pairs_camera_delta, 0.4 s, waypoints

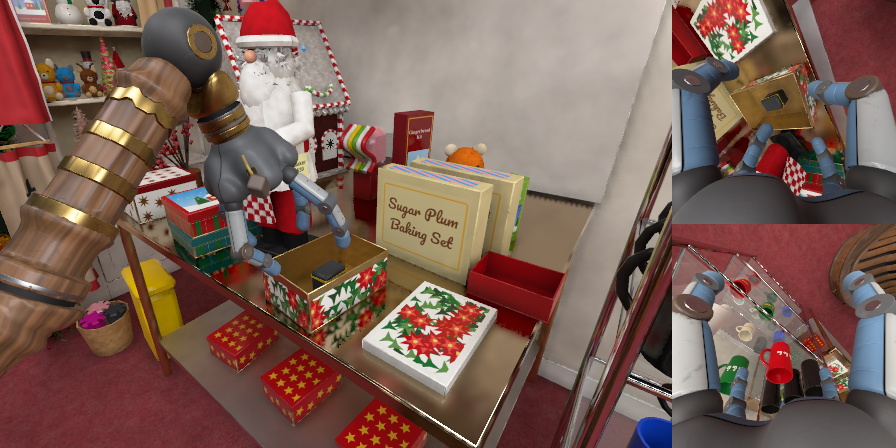R 474 55 -1, 2 91 42, -76 -26 60, 195, tips 0 -110 179, 109 0 179, 0 109 179, -109 0 179. L -72 22 544, 34 76 55, -36 65 -67, 77, tips 0 57 179, 90 0 179, 0 -40 179, -85 0 179. Camera 412, -2 -91 -42

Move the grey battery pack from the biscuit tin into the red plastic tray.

R: position x=+1 y=+0 z=+0 rotation rx=+0.1 ry=+0.0 rz=+0.0 | L: position x=+36 y=-31 z=+2 rotation rx=+7.5 ry=+8.9 rz=+6.5 thumb thumb_x=+0 thumb_y=+0 thumb_z=+0 index index_x=+0 index_y=+0 index_z=+0 middle middle_x=+0 middle_y=+0 middle_z=-1 ring ring_x=+0 ring_y=+0 ring_z=+0
